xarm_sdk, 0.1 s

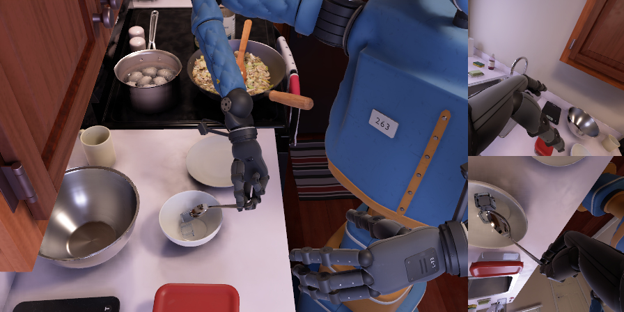R 408 -194 141, 81 57 -15, -40 34 -85, 0, tips 16 41 123, 24 54 124, 6 54 125, -14 43 56. L 529 75 406, 2 -87 -49, -100 2 -9, 96, tips 17 13 122, 29 -106 124, 6 -107 125, -18 -107 121. Camera 864 223 909, -51 -49 -71, -70 72 0
right.set_servo_cartesian([408.3, -193.9, 141.1, -100.1, 30.3, -60.1])
right.set_gripper_position(0)
right.move_thumb(16.0, 40.8, 123.0)
right.move_index(24.1, 53.7, 124.4)
right.move_middle(5.6, 53.9, 124.7)
right.move_ring(-13.5, 42.5, 56.1)
left.set_servo_cartesian([529.0, 75.4, 406.0, -169.8, -60.3, -100.2])
left.set_gripper_position(850)
left.move_thumb(16.8, 12.6, 122.0)
left.move_index(29.1, -105.9, 123.5)
left.move_middle(5.6, -106.9, 124.6)
left.move_ring(-18.0, -107.0, 121.0)

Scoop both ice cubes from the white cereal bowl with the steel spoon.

right.set_servo_cartesian([410.1, -191.6, 142.4, -99.6, 31.5, -61.3])
right.move_thumb(19.0, 64.1, 112.3)
right.move_index(23.2, 37.9, 117.1)
right.move_middle(5.6, 46.5, 121.3)
right.move_ring(-13.4, 42.2, 56.4)
left.set_servo_cartesian([529.0, 75.3, 406.0, -169.7, -60.3, -100.3])
